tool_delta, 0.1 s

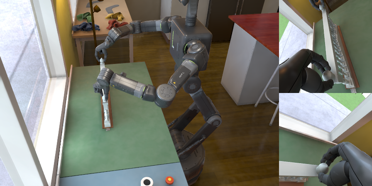R -269 860 1566, -1 100 -1, -97 0 26, 21, tips 14 28 124, 23 64 125, 6 65 125, -10 43 56, -22 42 51. L -199 860 1132, 0 100 -1, 43 -1 -91, 21, tips 16 -28 124, 24 -63 125, 6 -64 125, -10 -43 56, -22 -42 51. Base. Camera 1893, 0 59 80, 100 0 0

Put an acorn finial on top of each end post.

R500500501500499539485t502514496i499494498m500493497r500499500l500500500 L499501501500500539485t500485496i498507498m501506497r500500500l501500500 B500500500
